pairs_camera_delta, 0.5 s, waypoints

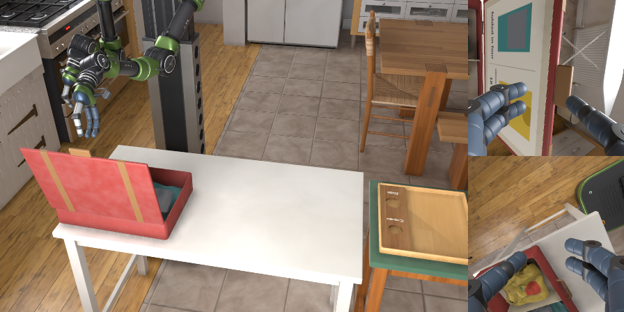R -637 -218 2035, 0 87 50, 60 -40 69, 42, tips 0 -30 146, 12 29 147, -12 29 146. L -459 -74 1550, 4 100 -4, -22 -3 -98, 43, tips 0 31 146, 12 -29 146, -12 -30 147. Base. Camera 1232, -1 -83 -56

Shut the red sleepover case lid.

R: position x=+0 y=+0 z=+0 grip=+1 thumb thumb_x=+0 thumb_y=+0 thumb_z=+0 index index_x=+0 index_y=+0 index_z=+1 middle middle_x=+0 middle_y=+0 middle_z=+0 | L: position x=-3 y=+15 z=-19 rotation rx=+0.1 ry=+0.0 rz=+0.0 grip=+1 thumb thumb_x=+0 thumb_y=+0 thumb_z=-1 index index_x=+0 index_y=+0 index_z=+0 middle middle_x=+0 middle_y=+0 middle_z=+1 | base forward=+0 left=+0 turn_left=+0.0
